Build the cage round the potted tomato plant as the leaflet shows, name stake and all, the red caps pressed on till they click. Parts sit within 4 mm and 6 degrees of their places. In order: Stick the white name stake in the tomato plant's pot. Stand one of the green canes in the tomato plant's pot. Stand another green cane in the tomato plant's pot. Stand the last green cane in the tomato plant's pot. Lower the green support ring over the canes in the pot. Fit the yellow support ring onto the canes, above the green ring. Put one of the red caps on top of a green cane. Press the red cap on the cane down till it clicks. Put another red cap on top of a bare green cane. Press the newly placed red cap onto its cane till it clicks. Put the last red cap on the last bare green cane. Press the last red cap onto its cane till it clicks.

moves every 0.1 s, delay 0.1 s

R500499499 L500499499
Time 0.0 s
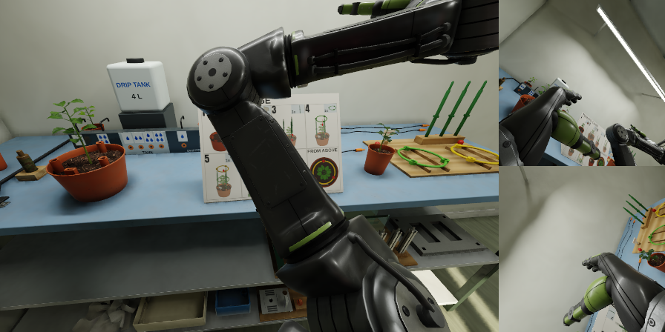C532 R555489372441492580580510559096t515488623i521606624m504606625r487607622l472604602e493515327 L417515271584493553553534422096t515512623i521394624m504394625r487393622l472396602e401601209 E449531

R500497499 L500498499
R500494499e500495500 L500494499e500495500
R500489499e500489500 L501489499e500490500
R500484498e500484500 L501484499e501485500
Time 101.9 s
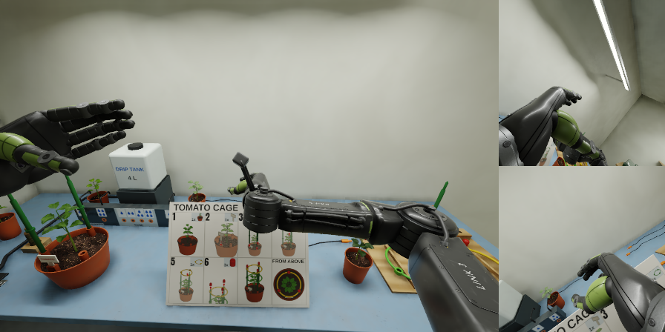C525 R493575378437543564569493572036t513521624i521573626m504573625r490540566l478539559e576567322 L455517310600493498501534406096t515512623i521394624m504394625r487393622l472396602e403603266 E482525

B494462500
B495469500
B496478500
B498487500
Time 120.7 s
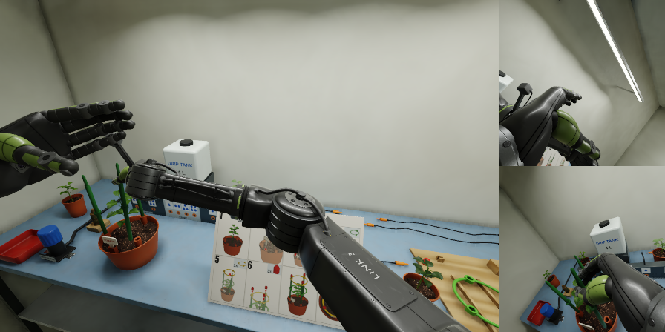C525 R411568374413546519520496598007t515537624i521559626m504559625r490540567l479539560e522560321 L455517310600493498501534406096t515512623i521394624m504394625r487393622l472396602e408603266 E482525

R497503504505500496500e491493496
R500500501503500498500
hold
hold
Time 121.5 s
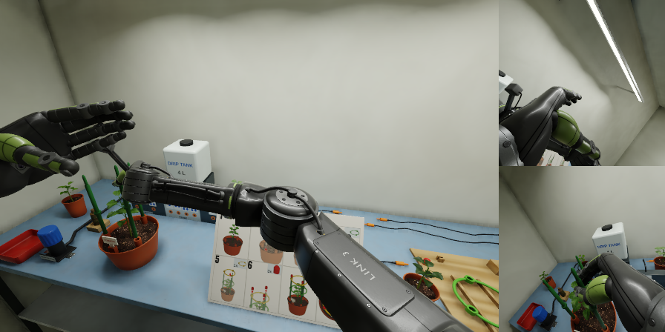C525 R409570376416549523519488597007t515537624i521559626m504559625r490540567l479539560e519557320 L455517310600493498501534406096t515512623i521394624m504394625r487393622l472396602e408603266 E482525

hold
hold
hold
hold
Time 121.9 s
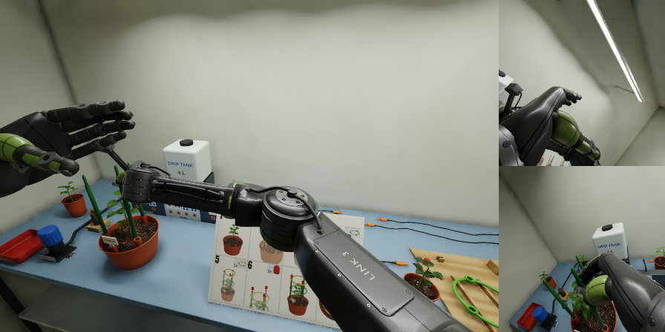C525 R409570376416549523519488597007t515537624i521559626m504559625r490540567l479539560e518557320 L455517310600493498501534406096t515512623i521394624m504394625r487393622l472396602e408603266 E482525

R502502499
R502505498501500500500
R502508498502500500500
R502510499
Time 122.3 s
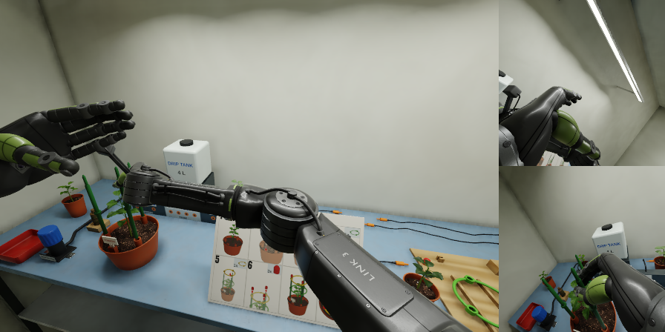C525 R410572375416549523519487597007t515537624i521559626m504559625r490540567l479539560e519558320 L455517310600493498501534406096t515512623i521394624m504394625r487393622l472396602e408603266 E482525

R502513499
R502515499
R502514499
R502510499
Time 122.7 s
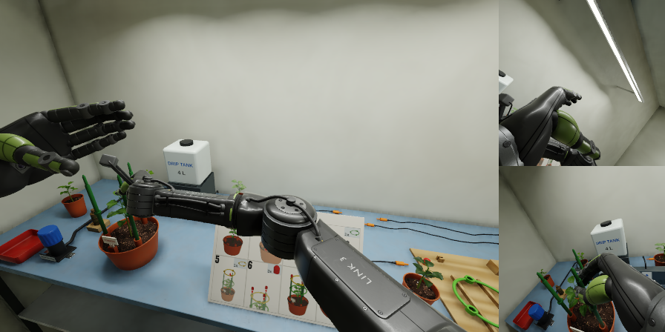C525 R410579375416549523519486597007t515537624i521559626m504559625r490540567l479539560e519562320 L455517310600493498501534406096t515512623i521394624m504394625r487393622l472396602e408603266 E482525

R502506499
R502502499
hold
hold
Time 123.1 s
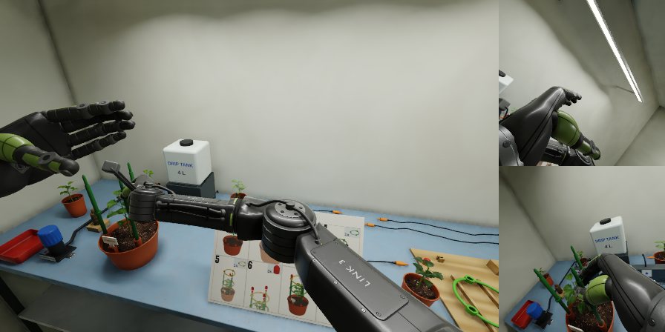C525 R410581375416549523519486597007t515537624i521559626m504559625r490540567l479539560e519564320 L455517310600493498501534406096t515512623i521394624m504394625r487393622l472396602e408603266 E482525

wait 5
Rt498494500i500507500m500506500
Rt498484500i499507500m500507499
Rt498484500i499507500m501507499
Rt498486499i500508500m500508500
R501499499t499496500m500508501
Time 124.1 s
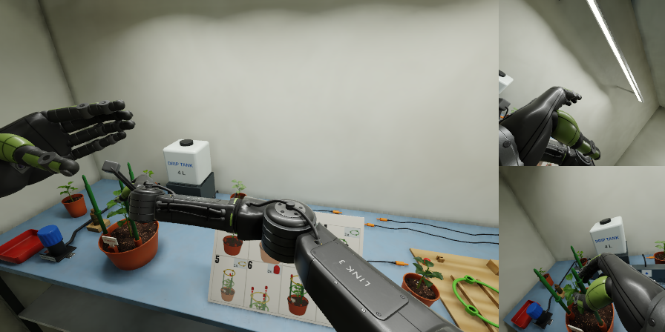C525 R410581375416549523519486597029t513523624i520567626m505566624r490540567l479539560e519564320 L455517310600493498501534406096t515512623i521394624m504394625r487393622l472396602e408603266 E482525

hold
Rt500502501m500502501
Rt500502500
hold
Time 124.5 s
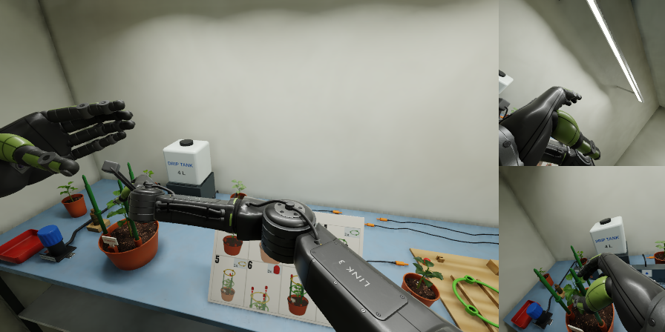C525 R410581375416549523519486597037t512521625i521572626m504573626r490540567l479539560e519564320 L455517310600493498501534406096t515512623i521394624m504394625r487393622l472396602e408603266 E482525

hold
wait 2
E491511
E473534
E456555
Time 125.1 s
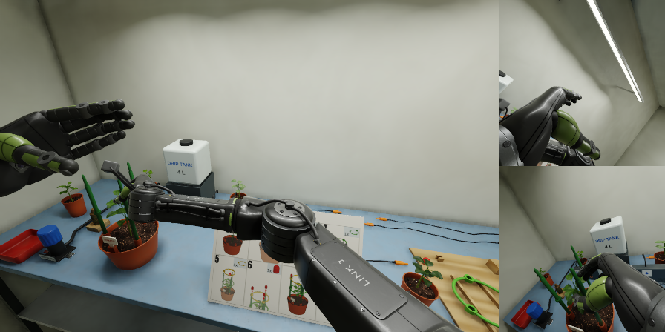C526 R409581375416549523518486597035t512522624i521572626m504573626r490540567l479539560e518564320 L455517310600493499502534406096t515512623i521394624m504394625r487393622l472396602e407603266 E482525

E452560
E465543
hold
hold
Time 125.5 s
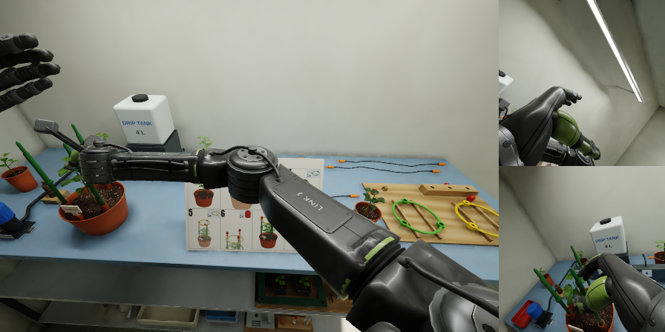C538 R384576358413549508501486599035t512522624i521572626m504573626r490540567l479539560e502559323 L441512302598493516518534408096t515512623i521394624m504394625r487393622l472396602e402598250 E471538

hold
hold
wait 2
R505497499
R508495499e505496504
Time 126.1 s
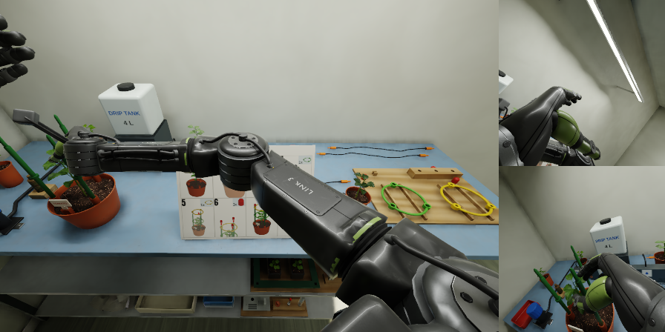C540 R381576355413549506498486599035t512522624i521572626m504573626r490540567l479539560e499558323 L439511300598493519520534408096t515512623i521394624m504394625r487393622l472396602e402597248 E470540

R516491500e512491510
R524488500499501500500e519491514
R533486504498503500500
R538485508498505500500
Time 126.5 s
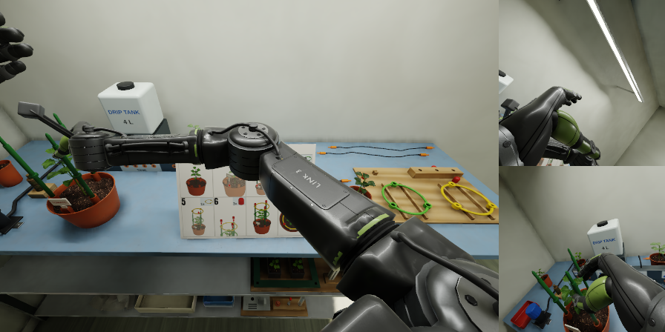C540 R387572355413549506499487599035t512522624i521572626m504573626r490540567l479539560e505555327 L439511300598493519520534408096t515512623i521394624m504394625r487393622l472396602e401597248 E470540

R543489513497508499500
R545490517496510499500e530495513
R547492519496511499500e532494512
R549492520496512500500e531492510
